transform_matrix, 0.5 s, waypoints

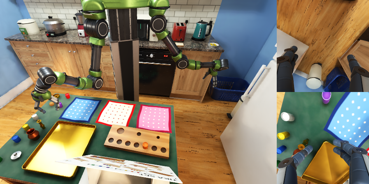R 339 -597 923, 0 1 -100, -14 99 1, 53, tips 0 -36 145, 12 34 146, -12 35 147. L 253 740 773, 0 0 -100, -100 0 0, 126, tips 0 75 145, 12 -74 147, -12 -74 147. Base. Camera 1066 -264 1534, -74 25 -63, 32 95 0
right matrix: -0.990 -0.143 0.002 0.339 -0.143 0.990 0.007 -0.597 -0.003 0.007 -1.000 0.923; gripper: 0.053; thumb: 0.000 -0.036 0.145; index: 0.012 0.034 0.146; middle: -0.012 0.035 0.147
left matrix: 0.000 -1.000 -0.002 0.253 -1.000 0.000 -0.002 0.740 0.002 0.002 -1.000 0.773; gripper: 0.126; thumb: 0.000 0.075 0.145; index: 0.012 -0.074 0.147; middle: -0.012 -0.074 0.147
base: 0.000 0.000 0.000

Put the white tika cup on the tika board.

right matrix: -0.993 0.116 -0.004 0.271 0.116 0.993 0.001 -0.714 0.004 0.000 -1.000 0.899; thumb: 0.000 -0.035 0.145
left matrix: 0.000 -1.000 -0.001 0.253 -1.000 0.000 -0.001 0.739 0.001 0.001 -1.000 0.773
